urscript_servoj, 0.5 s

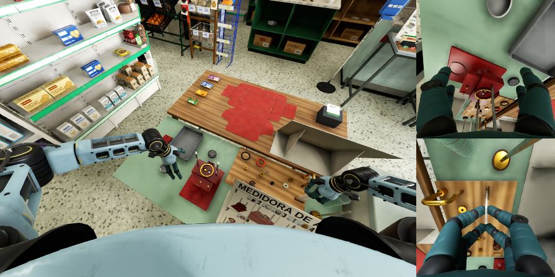R joints 68 99 -118 108 -101 39 40, 254 -473 142, 3 6 -100, -88 48 0, 0, tips 18 -6 131, 19 9 131, -19 5 131, -19 -6 131. L joints 61 49 -96 104 -108 56 53, 397 137 160, -2 -25 -97, 100 -6 0, 112, tips 19 66 131, 19 -66 131, -19 -66 131, -19 66 131. Torso joints 874. Base. Camera 123 -3 801, 55 -1 -84, -2 -100 0
servoj([1.1816, 1.7248, -2.0643, 1.8800, -1.7623, 0.6762, 0.7057]) # right
rq_move(255) # right
set_thumb([0.018, -0.006, 0.131]) # right
set_index([0.019, 0.009, 0.131]) # right
set_middle([-0.019, 0.005, 0.131]) # right
set_ring([-0.019, -0.006, 0.131]) # right
servoj([1.0575, 0.8536, -1.6829, 1.8080, -1.8787, 0.9725, 0.9287]) # left
rq_move(0) # left
set_thumb([0.019, 0.066, 0.131]) # left
set_index([0.019, -0.066, 0.131]) # left
set_middle([-0.019, -0.066, 0.131]) # left
set_ring([-0.019, 0.066, 0.131]) # left
set_torso([0.874])
set_base([0.000, 0.000, 0.0000])

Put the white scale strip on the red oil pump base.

servoj([1.1914, 1.7701, -2.0284, 1.9212, -1.7594, 0.7256, 0.6935]) # right
set_thumb([0.018, 0.007, 0.125]) # right
set_index([0.019, -0.011, 0.121]) # right
set_middle([-0.019, -0.015, 0.120]) # right
set_ring([-0.019, 0.014, 0.120]) # right
servoj([1.0575, 0.8541, -1.6830, 1.8088, -1.8791, 0.9724, 0.9291]) # left
set_base([0.000, 0.000, 0.0001])
